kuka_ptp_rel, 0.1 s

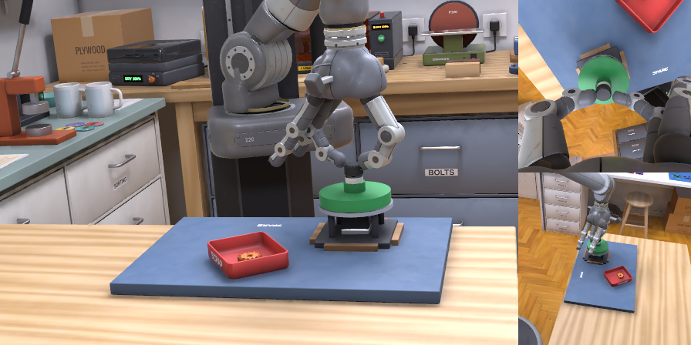R joints -55 43 -67 95 16 84 88, 612 93 130, 0 0 -100, -68 -73 0, 25, tips 0 -25 158, 30 118 163, 0 23 160, -30 119 162. Torso joints 697. Camera 1838 -117 445, -97 6 -25, 8 99 -8

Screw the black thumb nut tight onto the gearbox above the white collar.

PTP_REL {A1 1.61, A2 -1.75, A3 3.24, A4 -0.07, A5 -2.09, A6 -1.56, A7 -9.07}
GRIP(25.0)
SET_index({index_x 0.0, index_y 1.4, index_z -0.8})
SET_ring({ring_x 0.0, ring_y 0.5, ring_z -1.2})
